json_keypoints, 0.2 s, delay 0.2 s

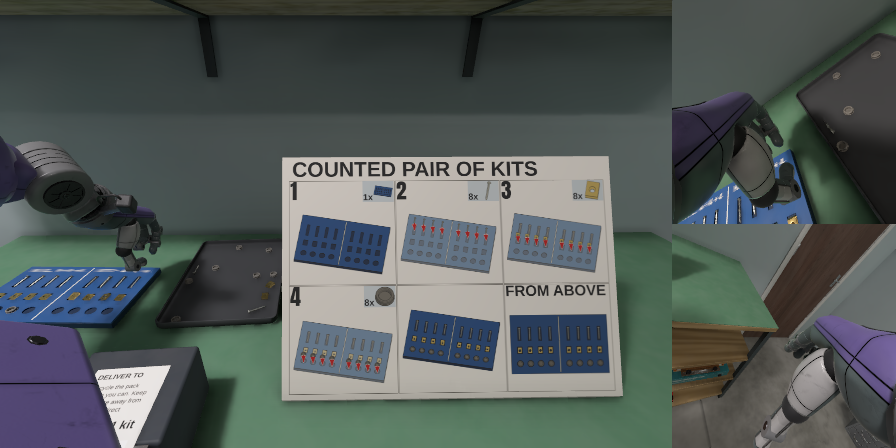R 333 -398 239, 17 0 -98, 98 0 17, 96, tips 15 -12 123, 21 106 124, 4 106 125, -13 107 122. L 295 648 54, 1 2 -100, -69 -73 -2, 13, tips 18 -27 107, 18 -67 108, 7 -44 74, -10 -40 66. Base. Head 45 27. Camera 194 65 370, 63 63 -45, 71 -71 0
{"right": {"points": [311.6, -398.1, 357.2, 275.4, -398.3, 229.0, 389.7, -397.9, 249.2], "thumb": [15.0, -12.1, 123.1], "index": [21.1, 105.7, 124.2], "middle": [4.0, 106.4, 125.3], "ring": [-12.5, 106.8, 121.6]}, "left": {"points": [293.6, 645.3, 174.0, 283.7, 636.1, 53.6, 306.4, 660.0, 54.4], "thumb": [17.8, -27.2, 106.5], "index": [17.6, -66.7, 108.0], "middle": [6.5, -43.5, 74.1], "ring": [-9.9, -40.4, 66.0]}, "base": [0.0, 0.0, 0.000], "head": [0.787, 0.463]}

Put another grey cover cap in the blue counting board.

{"right": {"points": [311.2, -397.9, 357.3, 275.1, -398.1, 229.0, 389.3, -397.7, 249.3], "thumb": [14.9, -12.0, 123.1], "index": [21.1, 105.6, 124.3], "middle": [3.9, 106.3, 125.3], "ring": [-12.6, 106.7, 121.6]}, "left": {"points": [372.6, 615.4, 157.0, 367.4, 604.0, 36.5, 380.3, 634.2, 37.6], "thumb": [17.7, -28.0, 106.5], "middle": [6.6, -43.6, 73.5], "ring": [-9.9, -40.4, 66.5]}}
